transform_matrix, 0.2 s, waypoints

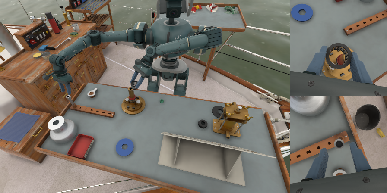R 553 -575 1061, 25 -5 -97, -17 -98 1, 44. L 448 -141 1115, 52 -41 -75, -62 -78 -1, 45. Base. Camera 1048 118 1724, -63 -21 -75, -26 96 -5
right matrix: 0.952 -0.174 0.251 0.553 -0.165 -0.985 -0.053 -0.575 0.257 0.009 -0.966 1.061; gripper: 0.044
left matrix: 0.580 -0.624 0.524 0.448 -0.471 -0.781 -0.409 -0.141 0.665 -0.010 -0.747 1.115; gripper: 0.045
base: 0.000 0.000 0.000

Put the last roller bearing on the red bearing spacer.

right matrix: 0.952 -0.173 0.252 0.553 -0.165 -0.985 -0.053 -0.575 0.257 0.009 -0.966 1.061
left matrix: 0.572 -0.634 0.520 0.439 -0.476 -0.773 -0.419 -0.171 0.668 -0.008 -0.745 1.101; gripper: 0.038
